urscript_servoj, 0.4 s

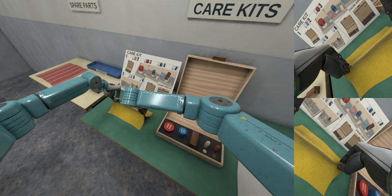R joints 82 -2 -89 73 38 -96 105, 560 17 868, 0 0 -100, 86 -51 0, 0, tips 15 34 123, 18 48 125, 6 44 124. L joints 80 33 -78 66 73 -48 3, 662 189 869, 0 0 -100, -86 51 0, 0, tips 16 -29 123, 23 -42 122, 5 -41 122. Torso joints 276. Base. Head 0 43. Camera 164 0 1336, 74 0 -68, 0 -100 0
servoj([1.4336, -0.0284, -1.5570, 1.2713, 0.6606, -1.6818, 1.8316]) # right
rq_move(255) # right
set_thumb([0.015, 0.034, 0.123]) # right
set_index([0.018, 0.048, 0.125]) # right
set_middle([0.006, 0.044, 0.124]) # right
servoj([1.4009, 0.5730, -1.3631, 1.1595, 1.2825, -0.8417, 0.0443]) # left
rq_move(255) # left
set_thumb([0.016, -0.029, 0.123]) # left
set_index([0.023, -0.042, 0.122]) # left
set_middle([0.005, -0.041, 0.122]) # left
set_torso([0.276])
set_base([0.000, 0.000, 0.0000])
set_head([-0.0017, 0.7444])

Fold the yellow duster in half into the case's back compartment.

servoj([1.5691, -0.0135, -1.4404, 1.3550, 0.7548, -1.8361, 1.7707]) # right
set_thumb([0.018, 0.055, 0.116]) # right
set_index([0.019, 0.036, 0.119]) # right
set_middle([0.004, 0.035, 0.119]) # right
servoj([1.5649, 0.6125, -1.3504, 1.2446, 1.3517, -1.0061, 0.0877]) # left
set_thumb([0.017, -0.049, 0.117]) # left
set_index([0.020, -0.036, 0.119]) # left
set_middle([0.005, -0.036, 0.119]) # left
set_base([0.000, 0.000, 0.0001])
set_head([-0.0030, 0.7434])
